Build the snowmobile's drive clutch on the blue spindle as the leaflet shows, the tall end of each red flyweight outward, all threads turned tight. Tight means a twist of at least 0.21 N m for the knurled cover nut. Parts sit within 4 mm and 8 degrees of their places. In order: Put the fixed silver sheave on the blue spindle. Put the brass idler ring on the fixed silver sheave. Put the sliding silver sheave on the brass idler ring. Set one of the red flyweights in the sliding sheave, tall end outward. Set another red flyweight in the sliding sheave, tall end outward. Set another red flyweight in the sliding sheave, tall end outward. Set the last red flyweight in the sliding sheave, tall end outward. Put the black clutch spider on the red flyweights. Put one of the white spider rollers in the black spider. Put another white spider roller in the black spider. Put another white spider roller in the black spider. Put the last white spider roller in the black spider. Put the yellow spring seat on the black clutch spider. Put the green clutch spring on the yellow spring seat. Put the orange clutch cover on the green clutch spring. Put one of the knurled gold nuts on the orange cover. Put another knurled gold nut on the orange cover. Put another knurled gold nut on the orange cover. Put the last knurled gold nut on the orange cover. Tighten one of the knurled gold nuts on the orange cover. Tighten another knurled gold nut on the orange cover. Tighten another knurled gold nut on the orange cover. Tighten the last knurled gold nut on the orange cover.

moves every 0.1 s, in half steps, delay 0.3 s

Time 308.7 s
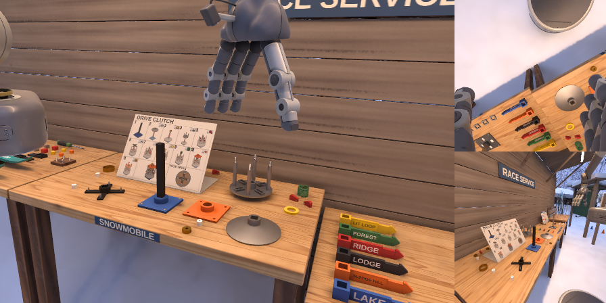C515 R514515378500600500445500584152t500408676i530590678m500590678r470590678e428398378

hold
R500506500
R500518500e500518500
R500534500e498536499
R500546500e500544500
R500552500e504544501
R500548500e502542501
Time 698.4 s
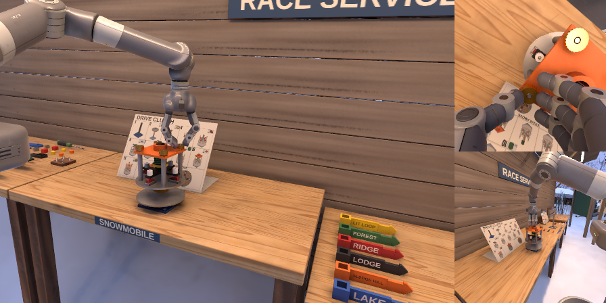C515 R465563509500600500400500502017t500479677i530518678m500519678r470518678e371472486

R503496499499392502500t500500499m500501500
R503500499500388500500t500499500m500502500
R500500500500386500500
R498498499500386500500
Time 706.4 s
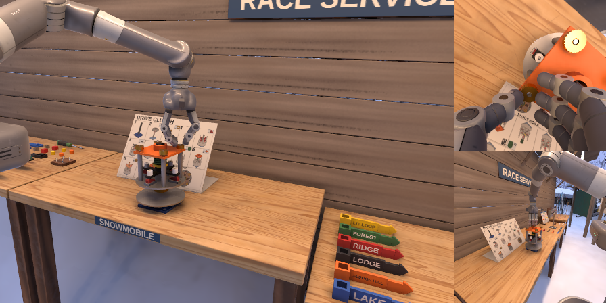C515 R465562509500600500407500464016t500478677i530518678m500517677r470518678e376461480

R500500500500388500500
R502498501500388500500
R503500499499388502500
R500500500499388502500
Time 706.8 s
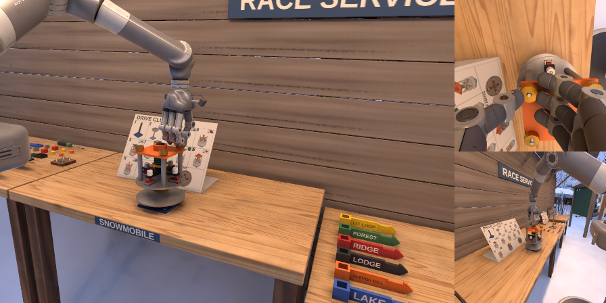C515 R465562508500600500468500405016t500479676i530518678m500518678r470518678e383451473

R500500500502386501500
R500498500502388501500
R502500501500388500500
R501500503499388502500
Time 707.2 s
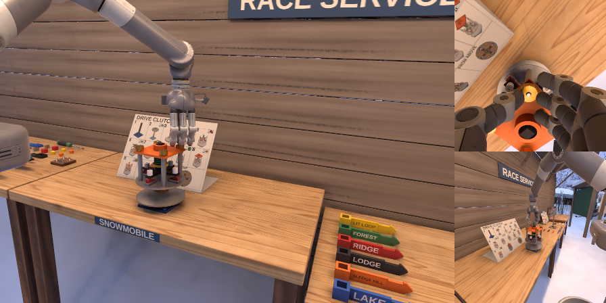C515 R466562509500600499552500415015t500479676i530518678m500518678r470518678e390444466

R499500502499388502500
R500500500500388500500
R500500500500388500500
R500500500499388502500
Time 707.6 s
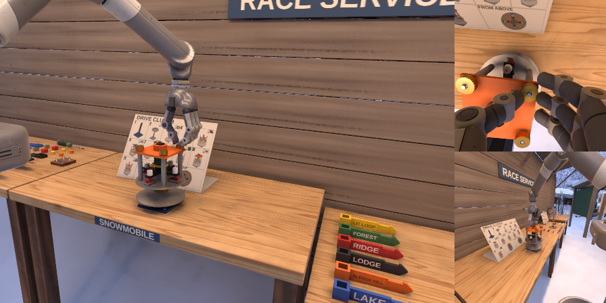C515 R466562509500600500599500485015t500479676i530518678m500518678r470518678e398441459

R499500502499388502500
R499500502500388500500
R498500499500388500500
R498500499499388502500
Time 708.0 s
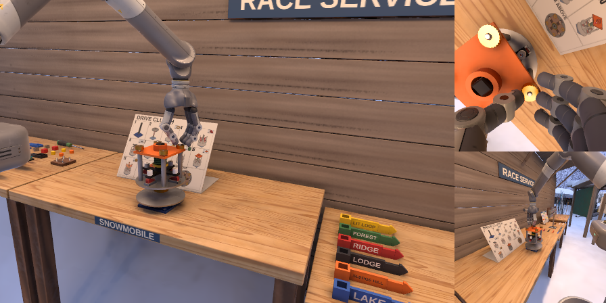C515 R466562509500600499575500566015t500479676i530518678m500518678r470518678e404438453

R500500500499390502500
R500500500499392502500
R498500499499394502500
R498500499500394500500
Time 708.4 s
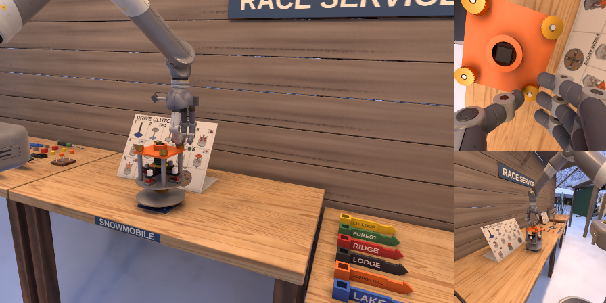C515 R465562509500600499498501600015t500479676i530518678m500518678r470518678e410438448

R500500500502392501500
R498500499499392502500
R499500497499394502500
R501500498500394500500
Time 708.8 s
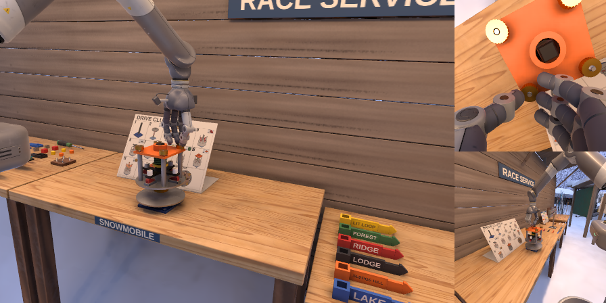C515 R465562509500600500425500566015t500479676i530518678m500518678r470518678e416438443

R501500498500392500500
R498502499499392502500
R500502500499414502500
R500500500500458500500
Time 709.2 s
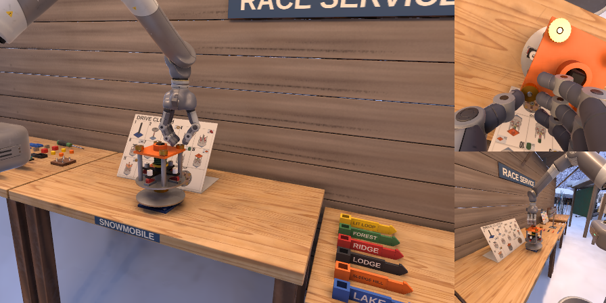C515 R465561509500600500401500489015t500479676i530518678m500518678r470518678e422438438

R500498500
hold
hold
R500512500
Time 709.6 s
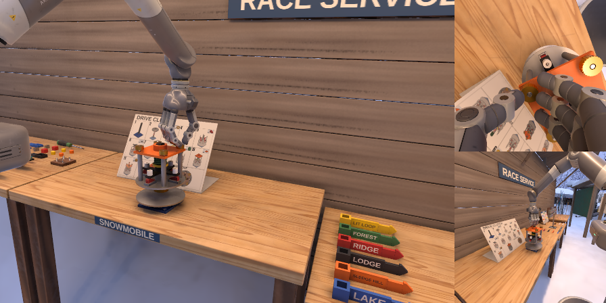C515 R465562509500600499419500442015t500479676i530518678m500518678r470518678e424439436

R500522500502508501500
R500518500500546500500
R498512499500586500500
R497512501500606500500
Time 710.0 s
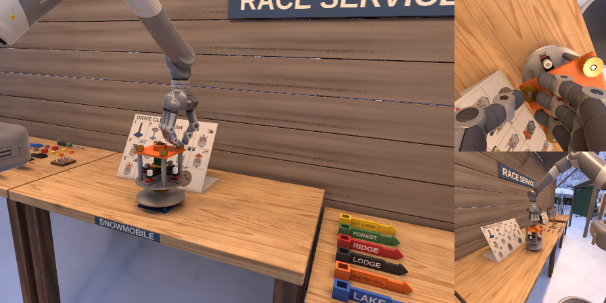C515 R465563509500600500418500443015t500480676i530518678m500518678r470518678e425440437

R497512501500610500500
R500512500499610502500t500501501
R500512500499608502500m500499500
R500512500500608500500e471502532
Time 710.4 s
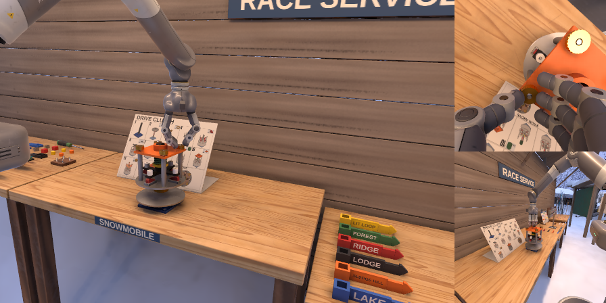C515 R465563509500600500400500504016t500479675i530518678m500518678r470518678e420439441

R499512502498610499500
R499512502498612499500
R500512500500612500500
R500512500500614500500
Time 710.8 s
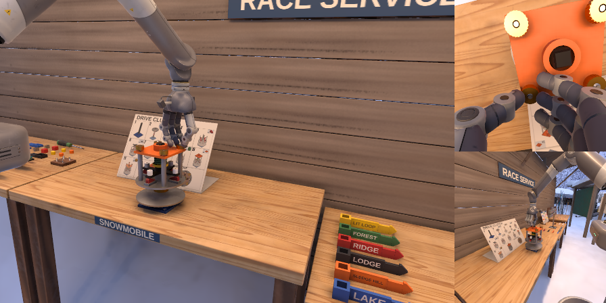C515 R465563509500600500435500576015t500480676i530518678m500519678r470518678e414438446

R500512500500614500500
R500512500500614500500m500498500
R501512498500614500500
R501512498500616500500
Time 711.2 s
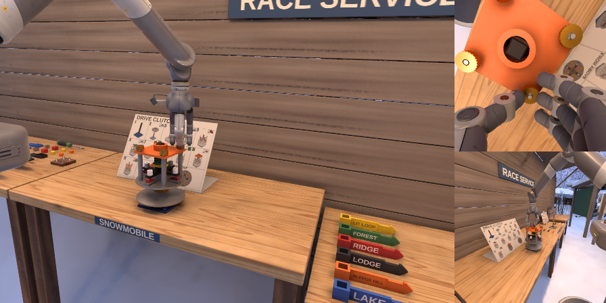C515 R466563509500600500516500599015t500480676i530518678m500519678r470518678e408439451

R501512498500616500500m500497500
R501512498500614500500
R501512498500614500500
R499512497500614500500
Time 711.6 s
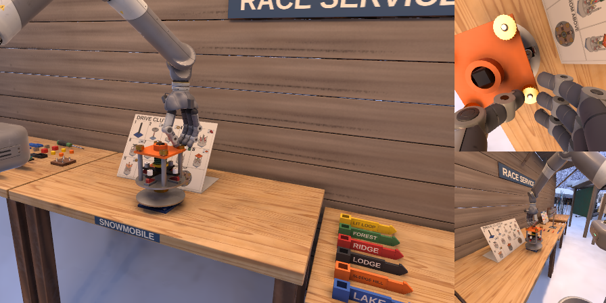C515 R466563509500600500591500542015t500480676i530518678m500519678r470518678e402440457

R499512497498614499500t500500501m500497500
R499512497498616499500
R499512497498616499500
R499514497498614499500
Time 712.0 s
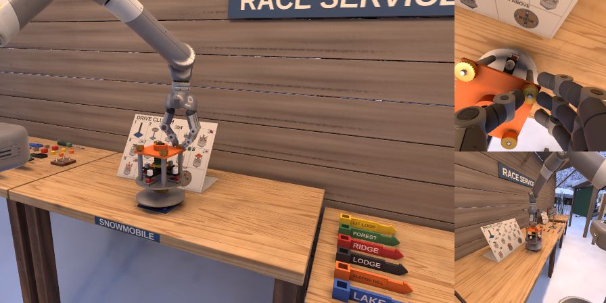C515 R466563509499600500595501468015t500480676i530518678m500518678r470518678e395443463

R496514499498614499500t500500499e460534541
R496514499498614499500
R498514499498614499500
R498512499498614499500t500501500
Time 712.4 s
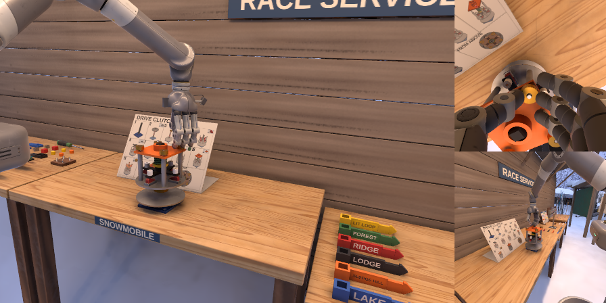C515 R466563508500600500536501407015t500479676i530518678m500518678r470518678e388448470

R496512501500614500500
R495512502500616500500
R497510503500614500500t500502500
R499512504500614500500
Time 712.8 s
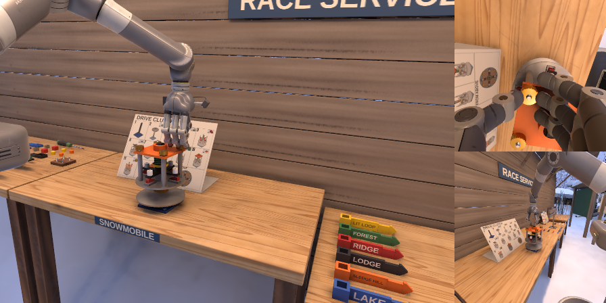C515 R466564508500600500452500413016t500478676i530518678m500518678r470517678e380456477

R499512504500614500500t500503500m500499500
R497504503499584502500e478552526
R499492502499538502500e483538517
R499490502500480500500e495506502
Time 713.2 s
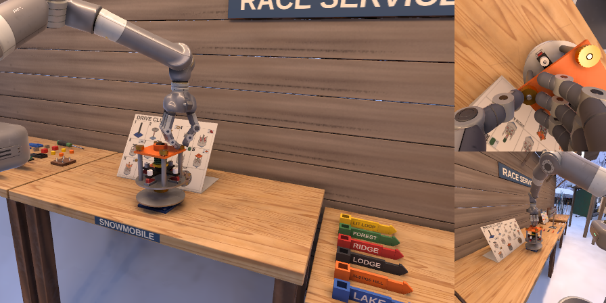C515 R465564508500600501402500481016t500479676i530518678m500518678r470518678e374467483

R500494500500424500500
R501496496500394500500t500499500m500501500
R501498498500388500500
R500500500500392500500
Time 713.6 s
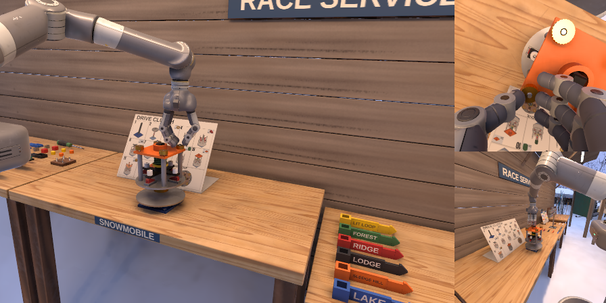C515 R465562509500600500400500491013t500481676i530518678m500517678r470518678e373468484

R500500500500398500500e531450467
R501498498500398500500
R503498499500394500500
R502500501500390500500
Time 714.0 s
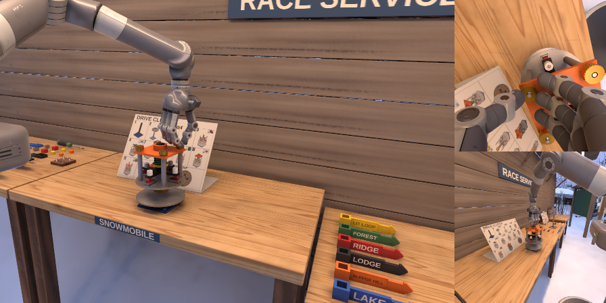C515 R465562508500600500440500420015t500480676i530518678m500518678r470518678e379456477

R502500501500388500500
R502500501500388500500
R500500500500388500500
R500500500499386502500
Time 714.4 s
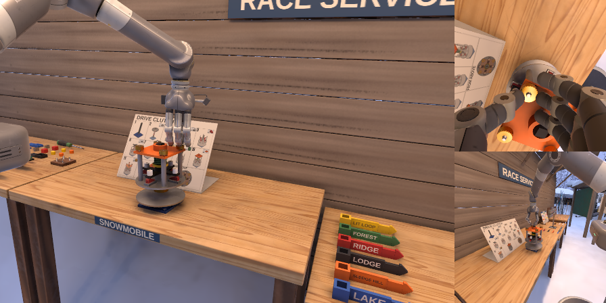C515 R466562508500600500519500402015t500480676i530518678m500518678r470518678e386448470

R500500500499388502500
R502500501500388500500
R499500502500388500500
R499500502499388502500
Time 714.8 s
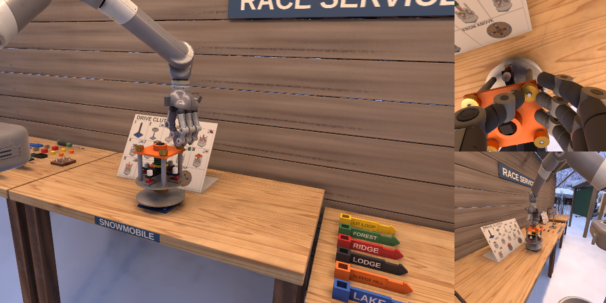C515 R466562508500600500588500452015t500480676i530518678m500518678r470518678e394443463

R502498501499388502500
R502500501502388501500
R497500501502388501500
R497500501499388502500
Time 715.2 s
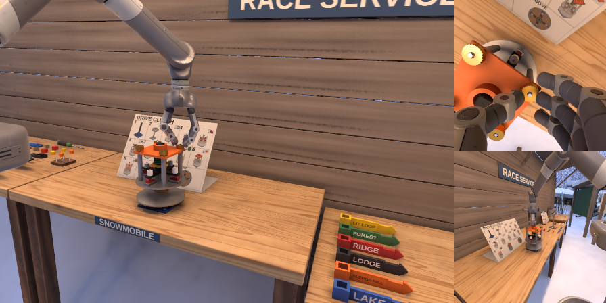C515 R466562509500600499593500536015t500480676i530518678m500518678r470518678e401440457

R498500499499388502500
R500500500500388500500
R500500500500390500500
R498500499500394500500
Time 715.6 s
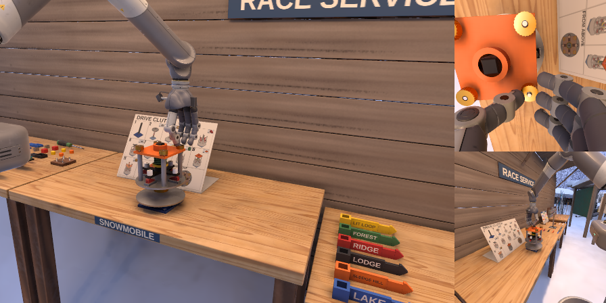C515 R465562509500600500532500595015t500480676i530518678m500518678r470518678e407438451

R498500499500394500500
R499500497499394502500
R499500497499394502500e521502484
R500500500500392500500
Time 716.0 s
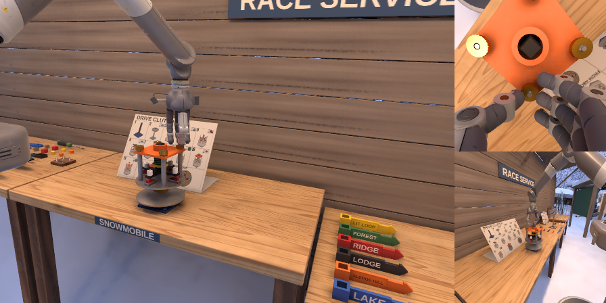C515 R465562509500600500450500587015t500480676i530518678m500518678r470518678e413437446

R500500500500392500500
R499500497500394500500
R501502498500392500500
R501502498499396502500
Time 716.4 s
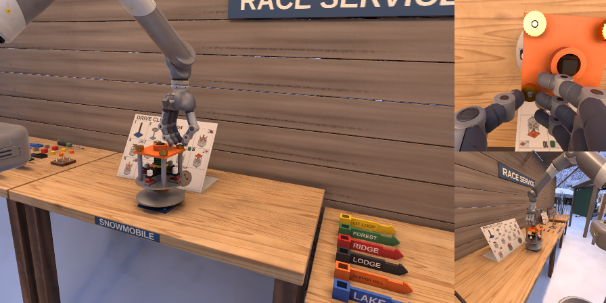C515 R465562509500600500402500522015t500480676i530518678m500518678r470518678e418438441

R500500500499430502500
hold
R498500499500496500500
hold
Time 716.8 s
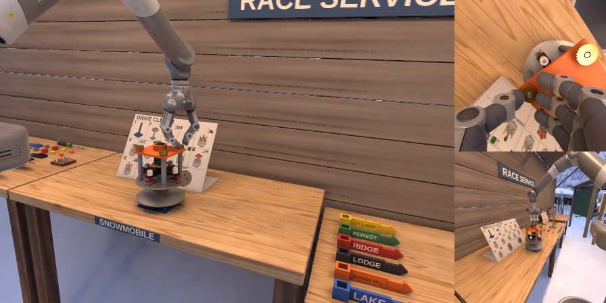C515 R465562508500600500415500447015t500480676i530518678m500518678r470518678e423439437

hold
R502508501
R500518500500504500500
R499518502500538500500
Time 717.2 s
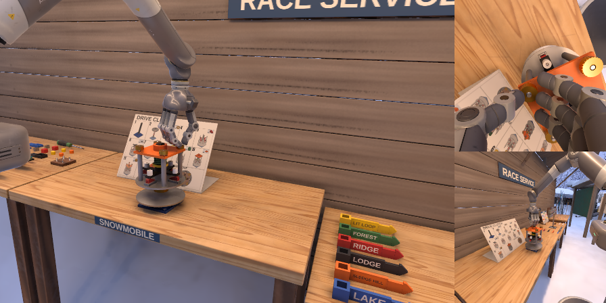C515 R465562508500600500419500442015t500480676i530518678m500518678r470518678e423439437

R497512501500580500500
R497512501500602500500
R498512499500610500500
R498510499500610500500
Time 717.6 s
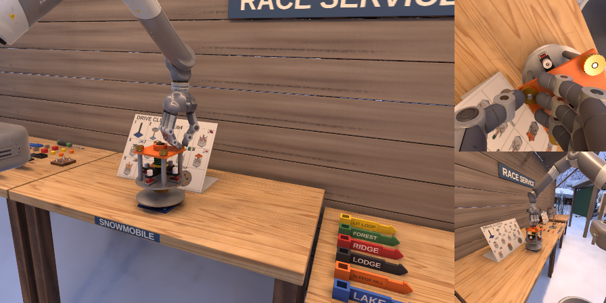C515 R465564509500600500408500460015t500480676i530518678m500519678r470518678e422439439

R498510499499610502500m500498500
R500510500499610502500
R499510502500610500500
R497510501500610500500i500503501m500497500
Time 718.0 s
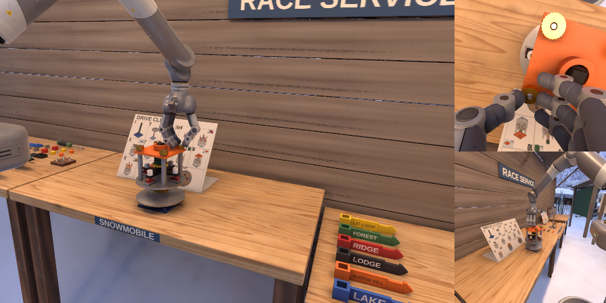C515 R465564509500600500408500540016t500480675i530516677m500520678r470518678e416438444

R498510499500612500500t500500501i500501500
R500510500500614500500
R500510500500614500500t500500501m500496499
R500510500499614502500
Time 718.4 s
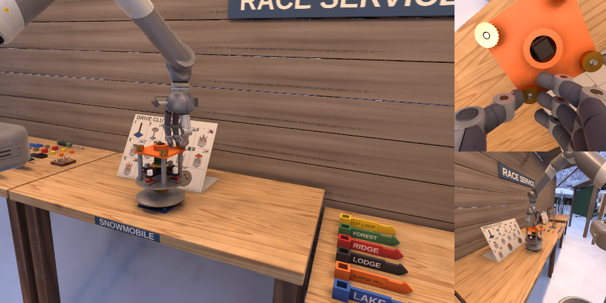C515 R465564509500600500469500595016t500480675i530518678m500519679r470518678e411438449

R500510500500614500500
R500512500500616500500
R499510497500616500500
R499510497500614500500m500496499
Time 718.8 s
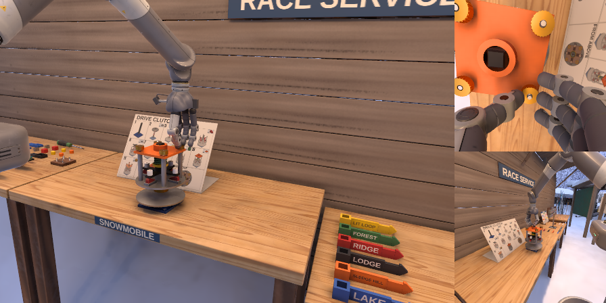C515 R466564509500600500552500585016t500479676i530518678m500519679r470518678e405440454

R501512498500614500500
R501510498500614500500m500495498
R498510499500614500500
R498510499499616497500
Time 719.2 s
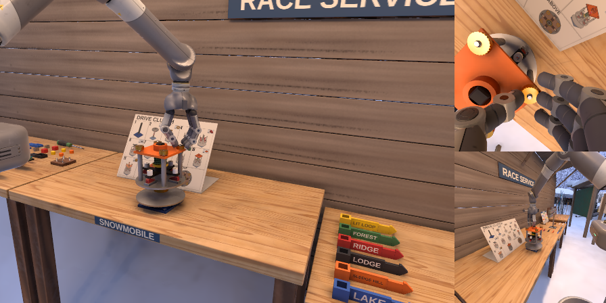C515 R466564509499600500600501504016t500479676i530518678m500519679r470518678e399442460

R498510499498616499500
R498510499498614499500
R499510497498614499500t500501501
R498510499498616499500m500495499
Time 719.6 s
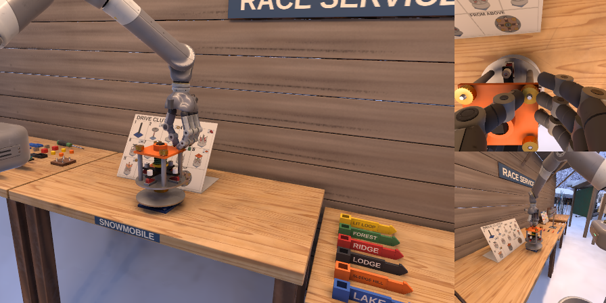C515 R466564509500600500575500433016t500479676i530518678m500519678r470518678e392445466

R498510499498614499500
R498512499498614499500t500501500
R498512499500616500500
R493512502500616500500t500503499
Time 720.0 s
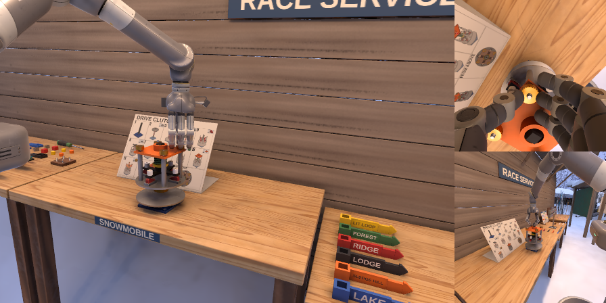C515 R465564509499600500497500400015t500479676i530518678m500518678r470518678e384451473

R492510504498616499500m500495499
R497510503498614499500t500505498
R499510502500614500500
R497504501500594500500t500506498
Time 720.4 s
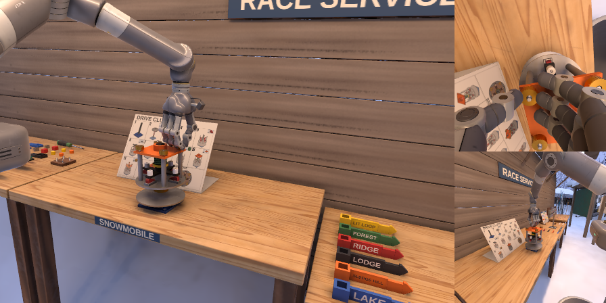C515 R465564508500600500422500438018t500477677i530518678m500518678r470518678e377461480

R497492501500548500500e492510505
R499478504500508500500t500507498m500493498
R500464500499484502500
R499462496499460502500t500500499m500502500
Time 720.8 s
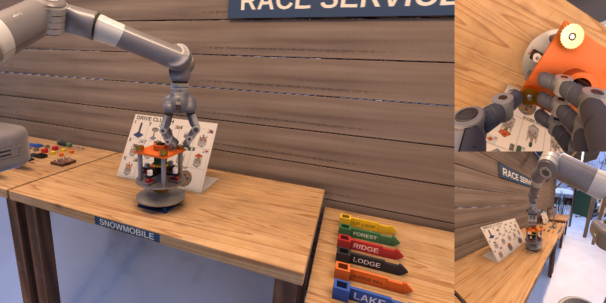C515 R465563509500600500400500508016t500479676i530518678m500518678r470518678e372468484

R496472492500426500500t500497501m500504501
R496482492500402500500m500504501
R496486492500394500500
R497488490500392500500
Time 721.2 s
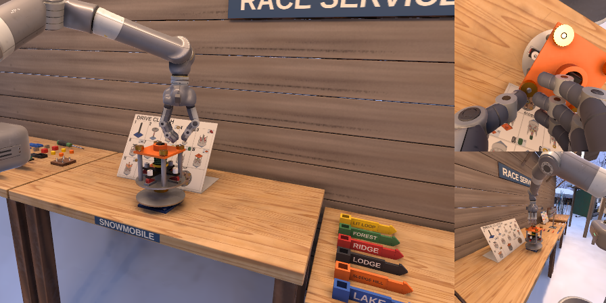C515 R465557508500600500401500485009t500483675i530518678m500515677r470518678e374459479

R495488490499392502500
R493488489499394502500
R493490489500394500500
R494490487500392500500
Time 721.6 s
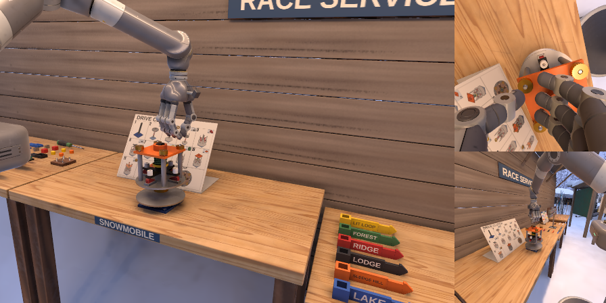C515 R464553506500600500453500412014t500480676i530518678m500517678r470518678e379447471

R494490487500392500500
R495492485500394500500
R495494485499394502500
R495494485499394502500
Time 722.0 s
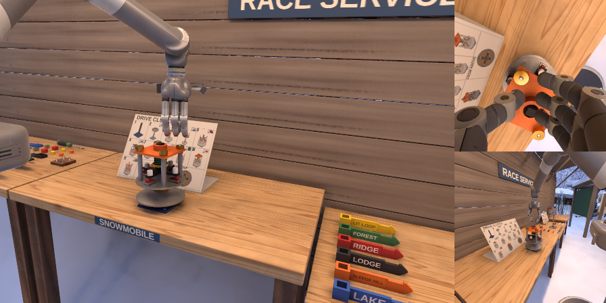C515 R463551504500600500524500403014t500480676i530518678m500517678r470518678e384438461

R495494485500394500500
R493496485500392500500
R491496484499392502500
R493498485499394502500
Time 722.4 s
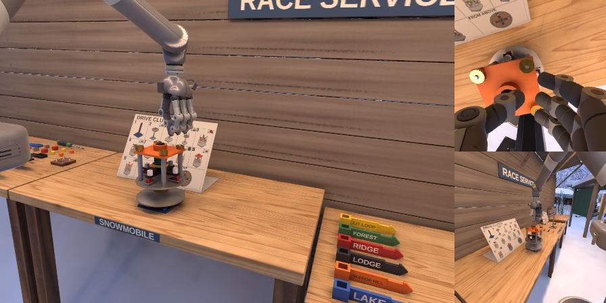C515 R461550500500600500587500451014t500480676i530518678m500517678r470518678e390432452

R495500485500394500500
R493502485500394500500
R491502484499394502500
R495504485499392502500
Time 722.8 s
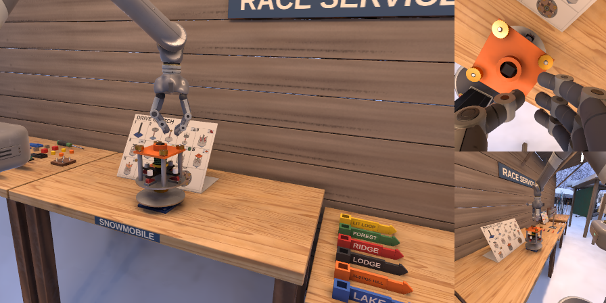C515 R460549497500600500595500532014t500480676i530518678m500517678r470518678e394428444

R495506485500392500500
R492506486500394500500
R492506486500394500500
R495508485499394502500
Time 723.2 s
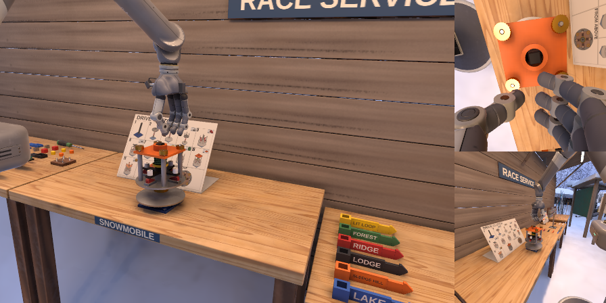C515 R458550494500600500540500592014t500480676i530518678m500517678r470518678e398425438

R496508488499392502500
R494510487500392500500
R493510489500394500500
R495510490500394500500
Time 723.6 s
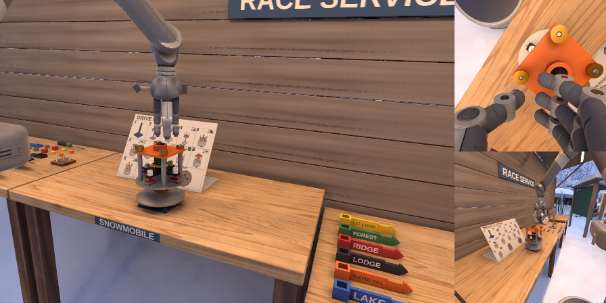C515 R457552490500600500450500587014t500480676i530518678m500517678r470518678e402424433

R495512490500392500500
R497512490500392500500
R496514492500394500500
R496520492500406500500e517506494
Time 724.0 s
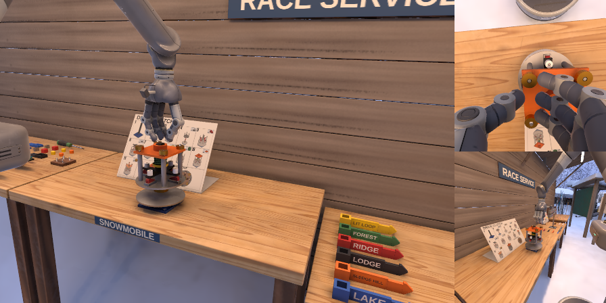C515 R455554488500600500405500532014t500480676i530518678m500517678r470518678e405424428

R498528495500430500500e517508500
R497526497500458500500e522510497
R499514497500482500500
R501502498
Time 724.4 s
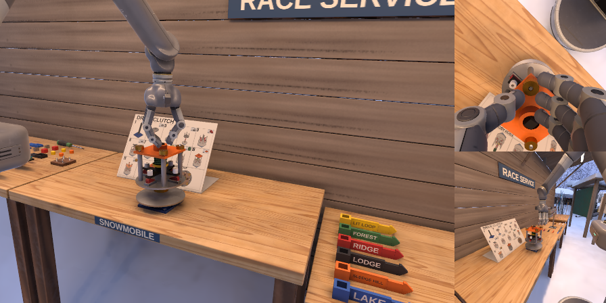C515 R455558486500600500409500458014t500480676i530518678m500517678r470518678e410425426

hold
hold
hold
R500512500
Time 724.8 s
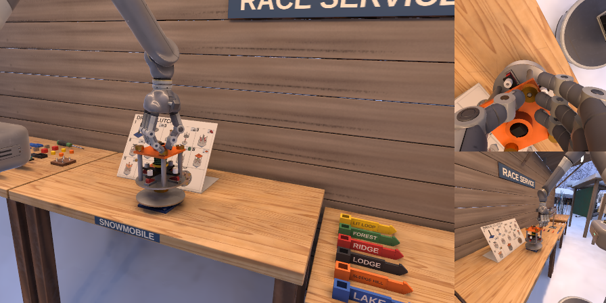C515 R455561486500600500416500446014t500480676i530518678m500517678r470518678e411426426

R500522500499508502500e515510505
R499516502499546502500e507508511
R498512499500586500500
R497512501498604499500
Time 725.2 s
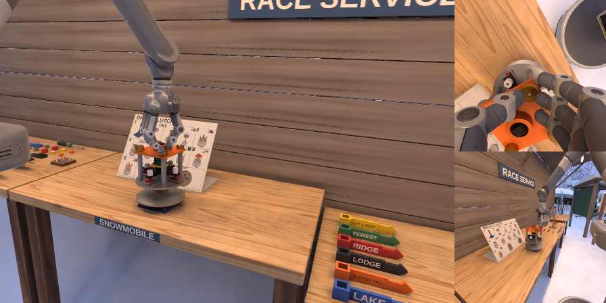C515 R455562486500600500415500447014t500480676i530518678m500517678r470518678e413427426

R497512501499610502500t500498501m500500501
R500512500499610502500
R500510500500610500500
R499510502498610499500m500499500
